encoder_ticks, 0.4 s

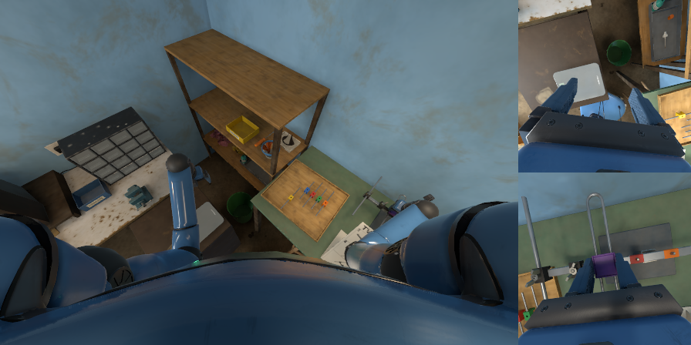R joints 62 13 81 6 -71 -16, 346 -669 146, 28 -30 -91, -73 -68 0, 40. L joints 8 4 113 0 -106 -169, 477 273 238, 17 2 -98, 32 -95 3, 94. Torso joints 824. Base. Camera 98 -2 954, 51 -1 -86, -3 -100 0
2755,2195,2974,2121,1242,1869,40,2143,2091,3331,2049,837,123,94,824,0,0,2048

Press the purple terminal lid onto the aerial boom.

2755,2198,2974,2118,1230,1870,54,2143,2091,3330,2049,838,123,94,825,0,0,2048
